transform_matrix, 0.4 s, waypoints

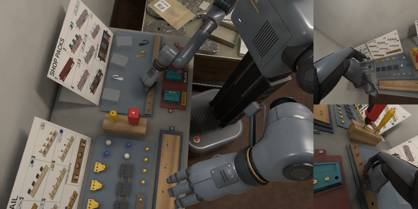R 429 -114 17, 0 0 -100, 95 32 0, 0, tips 17 36 107, 25 54 108, 6 44 69, -13 40 61. L 500 348 557, 0 0 -100, -100 0 0, 96, tips 17 13 122, 29 -106 123, 6 -107 125, -18 -107 121. Base. Camera 628 347 1097, -17 -32 -93, -94 34 6
right matrix: -0.323 0.946 0.000 0.429 0.946 0.323 0.004 -0.114 0.004 0.001 -1.000 0.017; gripper: 0.000; thumb: 0.017 0.036 0.107; index: 0.025 0.054 0.108; middle: 0.006 0.044 0.069; ring: -0.013 0.040 0.061
left matrix: 0.000 -1.000 0.000 0.500 -1.000 0.000 0.000 0.348 0.000 0.000 -1.000 0.557; gripper: 0.096; thumb: 0.017 0.013 0.122; index: 0.029 -0.106 0.123; middle: 0.006 -0.107 0.125; ring: -0.018 -0.107 0.121
base: 0.000 0.000 0.000

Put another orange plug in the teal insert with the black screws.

right matrix: -0.331 0.943 0.001 0.421 0.943 0.331 0.005 -0.119 0.004 0.002 -1.000 0.036; thumb: 0.018 0.038 0.106; index: 0.025 0.052 0.107; middle: 0.006 0.044 0.067; ring: -0.013 0.041 0.060
